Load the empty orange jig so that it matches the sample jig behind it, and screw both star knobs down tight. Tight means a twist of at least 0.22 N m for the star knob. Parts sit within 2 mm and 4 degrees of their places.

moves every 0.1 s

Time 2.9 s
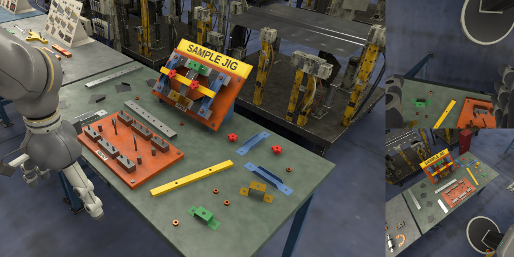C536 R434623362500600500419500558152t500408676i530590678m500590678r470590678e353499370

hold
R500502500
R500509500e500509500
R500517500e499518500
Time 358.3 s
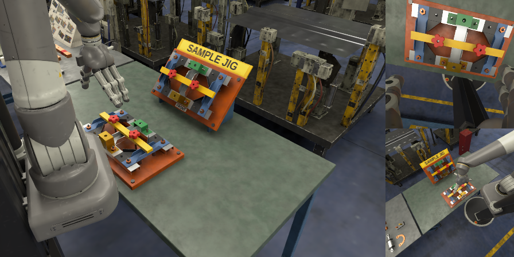C536 R421633484500600500580500440152t500408676i530590678m500591678r470622660e421513399

hold
hold
hold
hold
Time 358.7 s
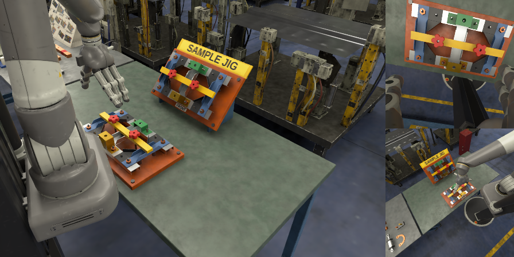C536 R421633484500600500580500440152t500407676i530590678m500591678r470622660e421513399

hold
hold
hold
hold
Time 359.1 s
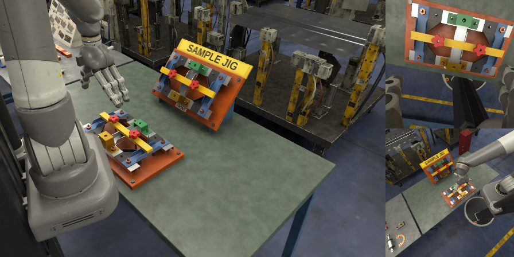C536 R421633484500600500580500440152t500407676i530590678m500591678r470622660e421513399

done
